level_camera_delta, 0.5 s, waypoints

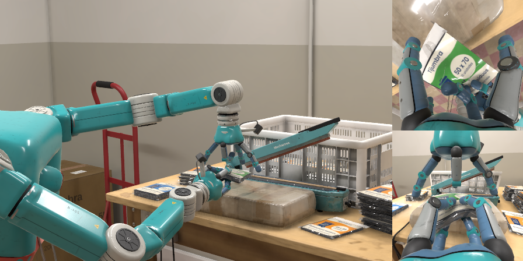R 69 425 1748, 53 -13 84, 65 69 -30, 4, tips 0 -13 123, 14 0 123, 0 4 120, -8 0 123. L 85 415 1781, 2 100 0, 87 -2 -49, 126, tips 0 87 115, 83 0 118, 0 -87 115, 17 0 79. Camera 569, 0 17 99, 100 2 0

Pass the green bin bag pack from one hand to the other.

R500500500500500500497t500516490i476500485m500480486r525500483 L501528499500500500500t500501500i500500500m500501500r500500501
